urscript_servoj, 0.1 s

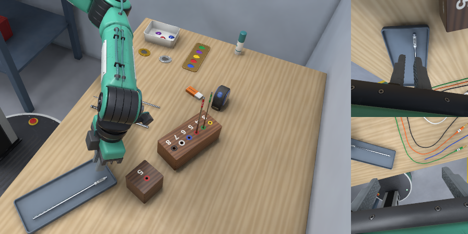R joints 109 57 -95 95 101 -100 38, 595 -367 327, 0 0 -100, 0 -100 0, 110. L joints 70 3 -71 62 82 -91 105, 639 -91 86, -21 -24 -95, 76 -65 0, 15. Torso joints 682. Camera 941 -374 783, -23 57 -79, 88 46 8
servoj([1.9087, 0.9936, -1.6578, 1.6517, 1.7695, -1.7505, 0.6679]) # right
rq_move(0) # right
servoj([1.2200, 0.0504, -1.2408, 1.0848, 1.4246, -1.5815, 1.8262]) # left
rq_move(219) # left
set_torso([0.682])

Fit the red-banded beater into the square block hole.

servoj([1.9097, 0.9937, -1.6573, 1.6514, 1.7701, -1.7517, 0.6677]) # right
servoj([1.2755, 0.0763, -1.2901, 1.0955, 1.4153, -1.6285, 1.6938]) # left
